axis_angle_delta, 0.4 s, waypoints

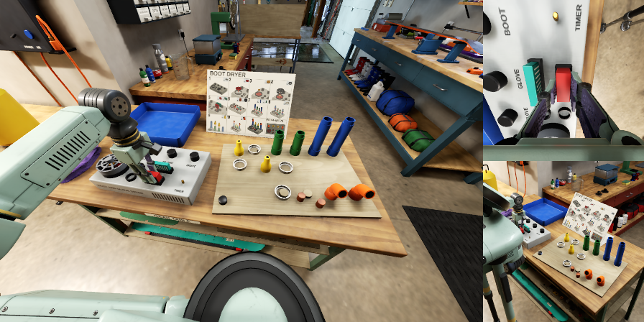R 524 364 101, 0 1 -100, -100 3 0, 21. Base. Camera 234 12 518, 69 11 -72, 16 -99 0

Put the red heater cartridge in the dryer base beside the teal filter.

position: 0.0 0.0 -0.2; rotation: -0.16 0.99 0.01 0.5; gripper: 4.5
base: 0.0 0.0 0.0
